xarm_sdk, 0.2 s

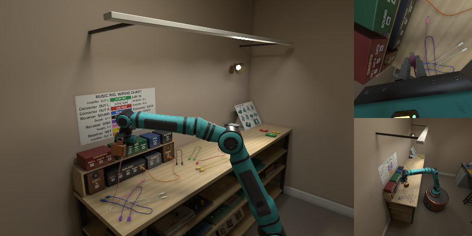R 823 317 237, 21 -9 -97, -86 -49 -14, 15. Camera -100 1122 733, 55 -80 -24, -82 -57 -1
arm.set_servo_cartesian([823.3, 316.6, 237.5, -171.5, -10.2, -61.9])
arm.set_gripper_position(114)

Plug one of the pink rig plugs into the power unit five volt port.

arm.set_servo_cartesian([819.9, 347.9, 309.1, -164.4, -10.0, -51.2])
arm.set_gripper_position(0)
